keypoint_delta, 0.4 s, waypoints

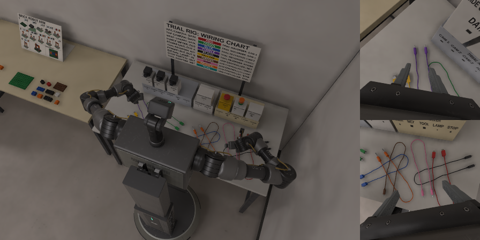R 328 1665 720, -2 93 37, 100 0 6, 110. L -326 1728 1114, -5 88 47, 99 0 12, 47. Base. Camera 1874, -1 88 48, 100 1 0

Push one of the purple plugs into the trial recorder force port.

R500500500 L504507513483499505494498495 B500500500
